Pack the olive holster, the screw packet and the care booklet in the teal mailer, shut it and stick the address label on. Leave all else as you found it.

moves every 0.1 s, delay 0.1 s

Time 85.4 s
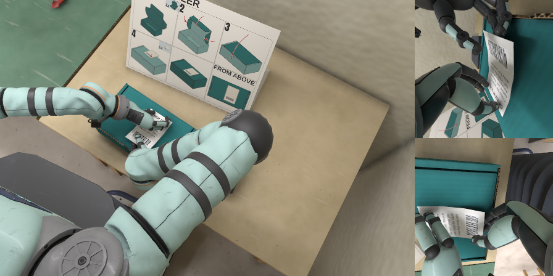C570 R450733331472539588484588456018t513525605i517555605m503556605e512640303 L463737350542578546421507561032t513483604i518438606m503438606e356690339

R493497490490500507500e491485511
R502495486492500506500e502487501 L496501495499500501500t500501500
R517490480 L491502487497500503500
R531487478502502500500 L487502481496500504500
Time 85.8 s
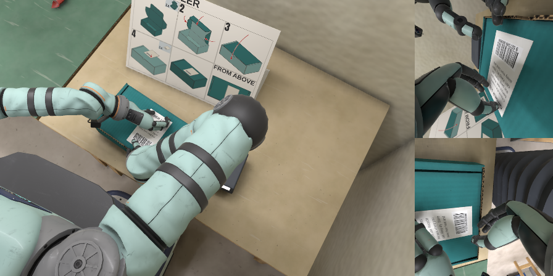C570 R449732326468547582475580445016t513525605i517554605m503554605e510634306 L463737350542579545421507561032t512483604i518438606m503438606e356690339

R540485483507505498500 L485501478496500505500
R544484490510508499500 L485501478496500505500
R545484497511510503500 L485502479495499505500t502500501
R544484500506511504500 L485502480495499505500
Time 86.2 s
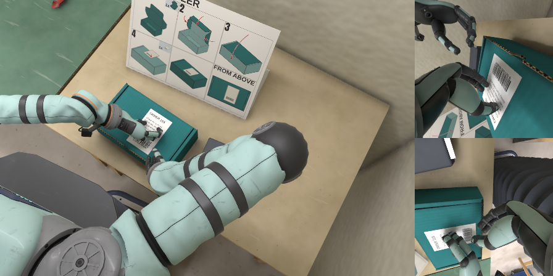C570 R465726319474540588472584453016t513525605i517554605m503554605e525630289 L457737341537583541421506560033t512484604i518439605m503438606e351693335

R539485501497513503500e513477471 L484502480495500505500t503499500e491505490
R530486502492514501500 L487500484496500504500
R522488503490513499500 L492497493
R513492503492509499500 L494487500
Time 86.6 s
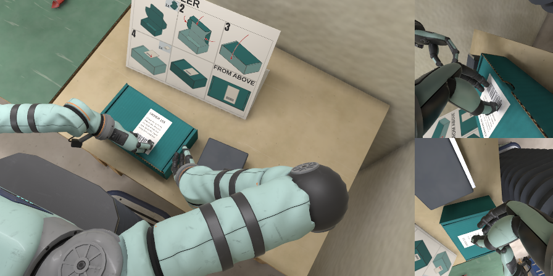C570 R483720319489540591460582459016t513525605i517554605m503554605e532622275 L452737333532588535420505559032t512483605i518439605m503438606e348695331

R505496502496505500500 L492473505t500501500
R501498500 L484467512500499500500t499500500i499500500
L473471521500498499500
L466474526500497499500t499500500
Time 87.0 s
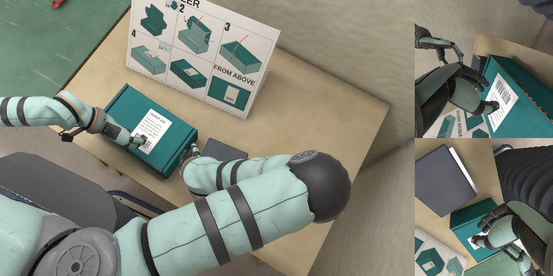C570 R487718320497547588457579457016t513525605i517554605m503554605e531617276 L447728335531589535419505559032t514483605i518438606m503438606e344692335

L463476528500496500500t499500500e466482513
L463477530500494501500e467482509
L463478530500491501500
L466479527500490501500
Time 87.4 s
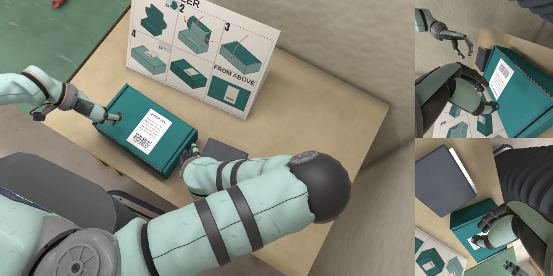C570 R487718320497547588457579457016t513525605i517554605m503554605e531617277 L432718348529588537416505553032t513483605i518438606m503438606e329684340

L471481523500490500500
L476484519500491500500
L481488514500493500500
L488492509500495500500
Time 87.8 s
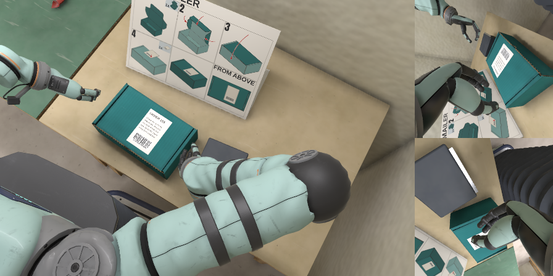C570 R487718320497547588457579457016t513525605i517554605m503554605e531617277 L419710358523589540409505541032t513483605i518438606m503438606e317677342

L495496504
hold
hold
hold
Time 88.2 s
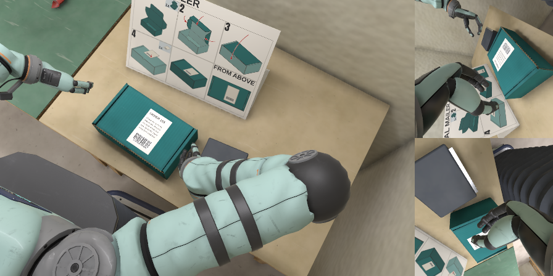C570 R487718320497547588457579457016t513525605i517554605m503554605e531617277 L416708361521589541407505537032t513483605i518438606m503438606e315675342

hold
hold
hold
hold
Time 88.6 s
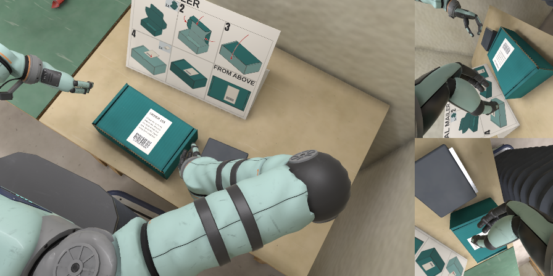C570 R487718320497547588457579457016t513525605i517554605m503554605e531617277 L416708361521589541407505537032t513483605i518438606m503438606e315675342

hold
hold
hold
hold
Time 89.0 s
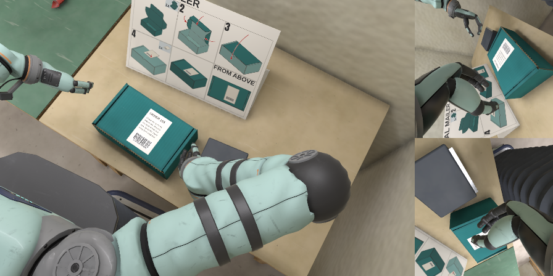C570 R487718320497547588457579457016t513525605i517554605m503554605e531617277 L416708361521589541407505537032t513483605i518438606m503438606e315675342

done
